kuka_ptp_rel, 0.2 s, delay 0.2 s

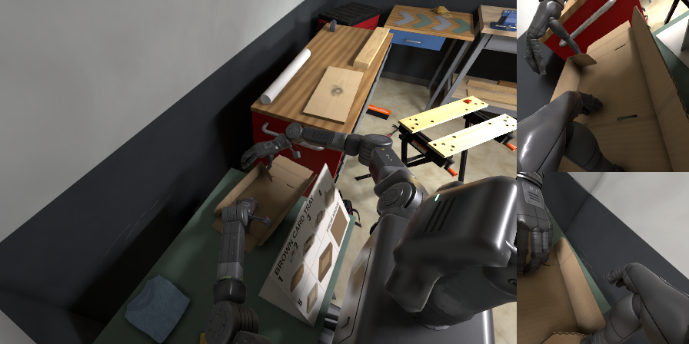R joints 32 66 -38 71 129 -44 -73, 517 -438 886, 29 24 -93, 72 59 38, 96, tips 17 -12 122, 21 104 125, 4 106 125, -12 107 121, -27 102 104. L joints 57 -12 -74 55 61 -50 -18, 440 -239 815, 1 -3 -100, -23 97 -3, 96, tips 15 11 122, 21 -105 124, 4 -106 125, -12 -106 122, -28 -105 102. Torso joints 326. Base. Camera 167 184 1689, 31 -57 -76, -89 -46 -2

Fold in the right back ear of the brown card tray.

R: PTP_REL {A1 1.75, A2 -1.40, A3 -0.59, A4 -1.33, A5 -0.98, A6 -2.47, A7 -0.35}
R: SET_thumb({thumb_x -1.4, thumb_y 1.5, thumb_z -0.2})
